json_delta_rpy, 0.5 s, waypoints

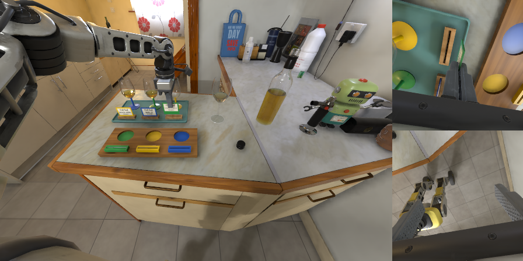R 311 -347 402, 0 0 -100, 0 -100 0, 110. L 573 222 98, 1 1 -100, -98 -19 -1, 1. Base. Head 12 44. Camera 121 16 406, 71 15 -69, 20 -98 0

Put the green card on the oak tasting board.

{"right": {"position": {"x": -0.2, "y": 0.4, "z": 0.1}}, "left": {"position": {"x": -157.3, "y": 129.4, "z": 0.2}, "rotation": {"roll": -0.2, "pitch": 0.3, "yaw": 0.0}, "grip": 0.00}}
